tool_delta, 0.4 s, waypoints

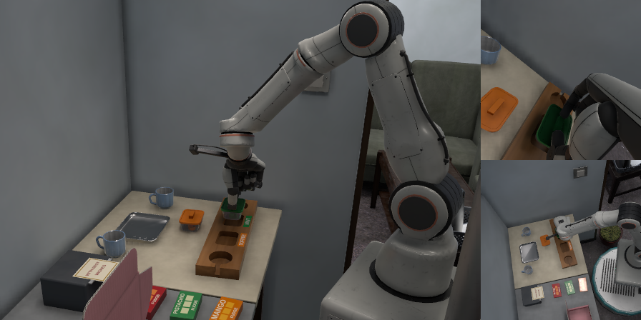R 8 627 1240, 1 100 -1, 15 1 99, 15, tips 24 40 155, 25 89 156, 9 64 89, -14 61 80, -31 59 73. Base. Camera 708, 1 37 93, 100 -4 0

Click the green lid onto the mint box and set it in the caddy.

R499500523501501500485t501507498i501493497m500500500r500500500l501500501 B500500500
